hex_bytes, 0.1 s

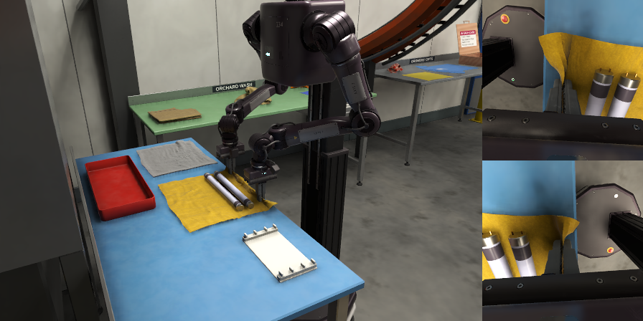R -63 656 1455, 0 100 0, 89 0 45, 2. L 51 657 1212, 0 100 0, -89 0 -45, 2. Base. Camera 677, -1 39 92, 100 3 0

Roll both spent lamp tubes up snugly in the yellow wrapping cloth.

7FE8637D87F47F87FFFFF80179A7E5800800800FFF800800800
